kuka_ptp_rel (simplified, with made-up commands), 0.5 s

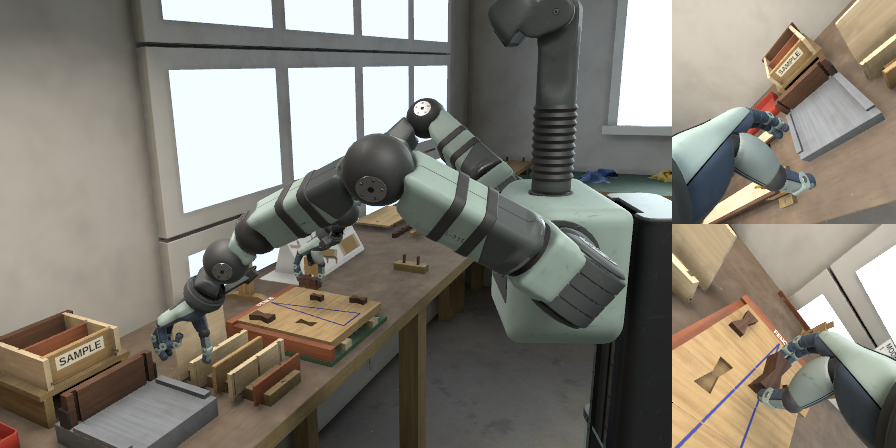R joints 142 38 10 109 34 13 -10, 525 -372 155, 0 -1 -100, 90 -44 1, 44, tips 13 13 104, 21 69 105, 6 69 105, -9 36 46. L joints 127 7 25 78 20 -12 -19, 657 124 199, 1 0 -100, -98 18 -1, 62, tips 13 -2 104, 20 -76 105, 5 -76 105, -9 -34 55. Torso joints 798. Base. Camera 295 958 642, 12 -96 -25, -99 -11 -4

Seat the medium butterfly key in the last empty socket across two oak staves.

R: PTP_REL {A1 -0.20, A2 0.03, A3 0.00, A4 -0.16, A5 -0.12, A6 0.01, A7 -0.08}
R: GRIP(29.0)
L: PTP_REL {A1 -0.09, A2 -0.10, A3 0.01, A4 -0.18, A5 0.02, A6 -0.08, A7 0.01}
SET_base({forward -3.1, left 35.5, turn_left 1.70})
